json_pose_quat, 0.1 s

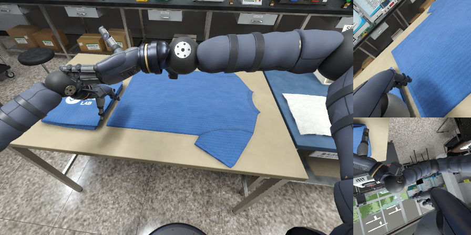R 500 150 380, 60 75 29, -55 64 -53, 96, tips 15 -12 123, 21 106 124, 4 106 125, -13 107 122, -28 104 102. L 614 211 93, 2 -1 -100, -93 38 -2, 96, tips 15 12 123, 21 -106 124, 4 -106 125, -13 -107 122, -28 -104 102. Base. Head -7 49. Camera 128 -9 549, 66 -8 -75, -12 -99 0
{"right": {"position": [0.500, 0.150, 0.380], "rotation": [0.792, -0.402, 0.441, 0.125], "gripper": 0.096, "thumb": [0.015, -0.012, 0.123], "index": [0.021, 0.106, 0.124], "middle": [0.004, 0.106, 0.125], "ring": [-0.013, 0.107, 0.122], "little": [-0.028, 0.104, 0.102]}, "left": {"position": [0.614, 0.211, 0.093], "rotation": [0.005, -0.557, 0.830, -0.008], "gripper": 0.096, "thumb": [0.015, 0.012, 0.123], "index": [0.021, -0.106, 0.124], "middle": [0.004, -0.106, 0.125], "ring": [-0.013, -0.107, 0.122], "little": [-0.028, -0.104, 0.102]}, "base": [0.000, 0.000, 0.000], "head": [-0.121, 0.850]}

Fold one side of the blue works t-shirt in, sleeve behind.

{"right": {"position": [0.524, 0.120, 0.358], "rotation": [0.701, -0.234, 0.649, 0.180]}, "head": [-0.119, 0.850]}
